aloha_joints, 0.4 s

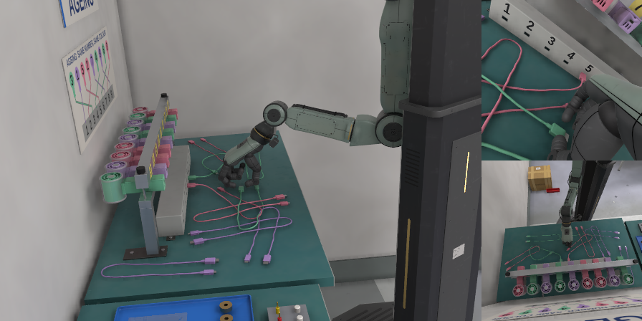R joints -42 -8 110 9 -66 -14, 376 328 10, -1 0 -100, 57 82 0, 13, tips 23 34 129, 23 80 131, 8 53 89, -13 48 80. Torso joints 699. Base. Camera -916 1089 713, 80 -47 -38, -53 -84 -7
[-0.728, -0.132, 1.914, 0.156, -1.159, -0.252, 0.11, 0.023, 0.034, 0.129, 0.023, 0.080, 0.131, 0.008, 0.053, 0.089, -0.013, 0.048, 0.080, 0.699, 0.000, 0.000, 0.000]

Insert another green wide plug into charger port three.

[-0.727, -0.136, 1.887, 0.159, -1.126, -0.257, 0.11, 0.023, 0.034, 0.129, 0.023, 0.079, 0.130, 0.008, 0.053, 0.090, -0.014, 0.048, 0.079, 0.699, 0.000, 0.000, 0.000]
